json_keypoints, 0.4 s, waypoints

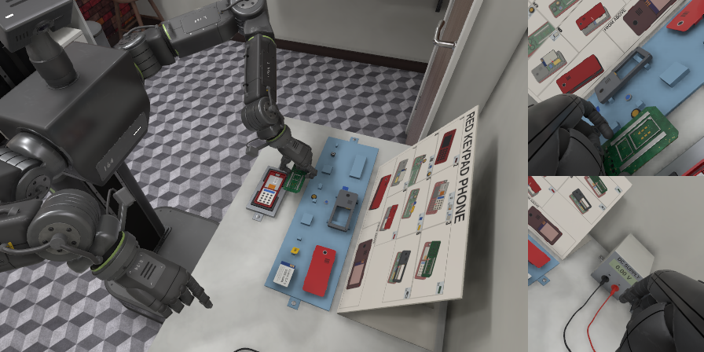R 474 -287 239, 0 0 -100, 100 0 0, 61, tips 13 -11 103, 13 89 104, 5 37 63, -9 34 56, -18 33 50. L 527 138 38, 1 1 -100, -100 3 -1, 24, tips 13 -14 90, 13 -64 92, 5 -36 58, -8 -35 51, -18 -34 46. Camera 702 -399 760, -28 55 -78, 93 37 -7
{"right": {"points": [474.8, -286.8, 359.1, 433.9, -286.8, 239.2, 514.8, -286.7, 239.0], "thumb": [12.7, -10.6, 103.2], "index": [12.6, 88.8, 103.8], "middle": [5.0, 36.9, 62.7], "ring": [-8.6, 33.7, 56.0], "little": [-17.7, 32.7, 50.0]}, "left": {"points": [526.1, 137.0, 158.4, 505.2, 138.6, 38.3, 548.8, 137.4, 38.6], "thumb": [12.9, -14.2, 90.5], "index": [13.2, -64.4, 92.0], "middle": [5.0, -36.3, 57.8], "ring": [-8.3, -34.6, 51.1], "little": [-18.2, -33.7, 46.4]}}

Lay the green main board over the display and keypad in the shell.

{"right": {"points": [474.8, -287.1, 359.0, 433.9, -287.0, 239.1, 515.0, -287.0, 238.9], "thumb": [12.5, -10.3, 103.3], "index": [12.5, 89.0, 104.2], "middle": [5.0, 36.4, 63.1], "ring": [-8.5, 33.8, 55.6], "little": [-17.4, 32.7, 49.8]}, "left": {"points": [468.3, 91.4, 145.0, 453.7, 93.7, 25.1, 482.4, 92.8, 25.0], "thumb": [13.1, -16.8, 90.6], "index": [13.3, -61.4, 91.3], "middle": [5.0, -36.3, 57.7], "ring": [-8.4, -34.7, 51.0], "little": [-17.9, -33.6, 46.3]}}
